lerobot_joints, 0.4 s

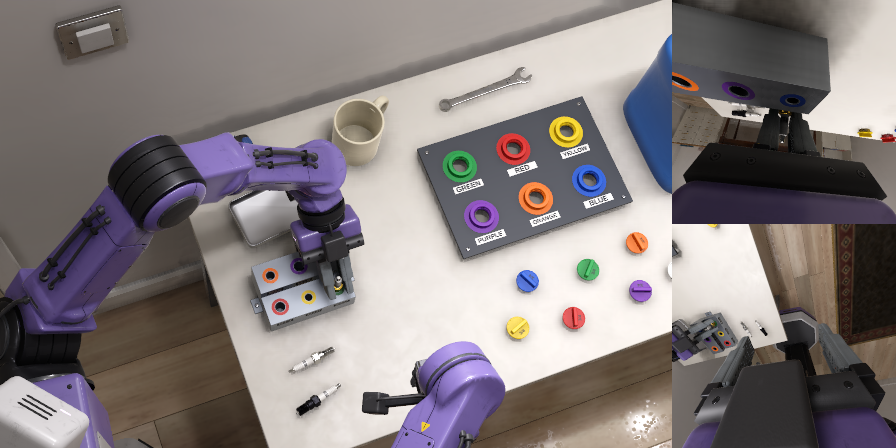R joints 132 -1 60 55 102 115 -171, 537 15 290, 0 0 -100, 0 -100 0, 94. L joints 141 16 -15 101 60 -67 -117, 496 278 58, 7 -61 -79, 99 10 0, 17. Torso joints 616. Camera 272 -178 1684, 14 32 -94, 97 -25 6
{"right_j1.pos": 131.8, "right_j2.pos": -1.3, "right_j3.pos": 60.5, "right_j4.pos": 55.3, "right_j5.pos": 101.9, "right_j6.pos": 115.0, "right_j7.pos": -171.3, "right_grip.pos": 100, "left_j1.pos": 141.2, "left_j2.pos": 15.8, "left_j3.pos": -14.9, "left_j4.pos": 101.0, "left_j5.pos": 60.2, "left_j6.pos": -66.9, "left_j7.pos": -116.5, "left_grip.pos": 18, "t1.pos": 616.2}

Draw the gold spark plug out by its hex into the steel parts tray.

{"right_j1.pos": 131.8, "right_j2.pos": -1.2, "right_j3.pos": 60.5, "right_j4.pos": 55.4, "right_j5.pos": 101.9, "right_j6.pos": 115.0, "right_j7.pos": -171.2, "right_grip.pos": 100, "left_j1.pos": 142.5, "left_j2.pos": 15.5, "left_j3.pos": -15.1, "left_j4.pos": 101.2, "left_j5.pos": 59.9, "left_j6.pos": -67.7, "left_j7.pos": -115.3, "left_grip.pos": 0, "t1.pos": 616.2}
